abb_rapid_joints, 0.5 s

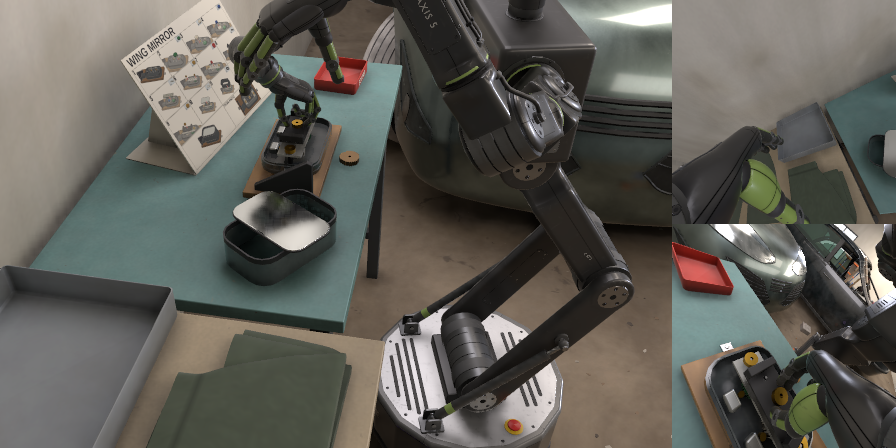R joints 95 32 -113 78 -62 103 30, 437 -231 916, 0 1 -100, -98 -21 0, 29, tips 15 25 124, 23 69 125, 7 70 125, -10 40 66, -22 39 59. L joints 126 55 -68 75 84 -110 19, 459 382 1352, 0 0 -100, -100 0 0, 96, tips 15 12 123, 21 -106 124, 4 -106 125, -13 -107 122, -28 -104 102. Torso joints 429. Base. Camera 480 1217 1791, -7 -77 -63, -100 9 1
T_ROB_R: MoveAbsJ [95.0,32.3,-112.9,77.8,-62.5,103.2,29.9], vmax, fine, tool0;
T_ROB_R: g_MoveTo 29.4;
T_ROB_R: Set_thumb [15.1,24.8,123.9];
T_ROB_R: Set_index [23.3,69.0,124.9];
T_ROB_R: Set_middle [6.6,69.5,125.2];
T_ROB_R: Set_ring [-10.0,40.4,65.7];
T_ROB_R: Set_little [-21.6,38.8,59.3];
T_ROB_L: MoveAbsJ [126.0,54.6,-68.3,74.8,83.7,-109.9,19.0], vmax, fine, tool0;
T_ROB_L: g_MoveTo 96.0;
T_ROB_L: Set_thumb [15.1,12.0,123.1];
T_ROB_L: Set_index [21.1,-105.7,124.2];
T_ROB_L: Set_middle [4.0,-106.2,125.3];
T_ROB_L: Set_ring [-12.5,-106.9,121.5];
T_ROB_L: Set_little [-28.1,-104.4,102.2];
Set_torso [428.9];
Set_base [0.0,0.0,0.0];

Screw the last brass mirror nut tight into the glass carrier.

T_ROB_R: MoveAbsJ [100.2,30.2,-118.4,100.0,-90.6,102.7,-9.0], vmax, fine, tool0;
T_ROB_R: g_MoveTo 29.2;
T_ROB_R: Set_thumb [15.1,25.3,123.9];
T_ROB_R: Set_index [23.3,68.9,124.9];
T_ROB_R: Set_middle [6.6,69.6,125.2];
T_ROB_R: Set_ring [-10.0,40.1,65.5];
T_ROB_R: Set_little [-21.4,38.9,59.4];
T_ROB_L: MoveAbsJ [125.7,54.9,-68.3,75.4,83.8,-109.7,19.3], vmax, fine, tool0;
Set_torso [431.6];
